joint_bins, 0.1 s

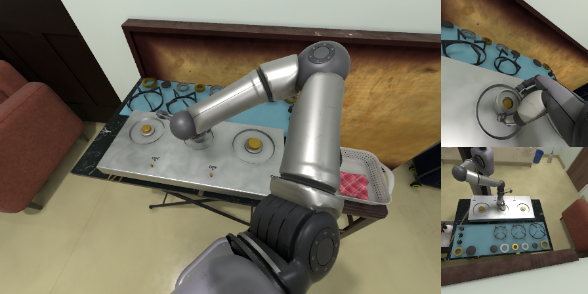R joints 135 53 35 128 -114 -84 156, 456 -242 820, 30 7 -95, 19 -98 -2, 32, tips 12 8 105, 12 68 105, 5 38 53, -9 37 46. Torso joints 632. Base. Head -40 55. Camera 106 -48 1293, 44 -37 -82, -64 -77 0

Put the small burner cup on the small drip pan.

127 128 128 128 127 129 129 53 128 128 128 128 128 128 128 128 128 128 128 128 128 128 128 128 128 128
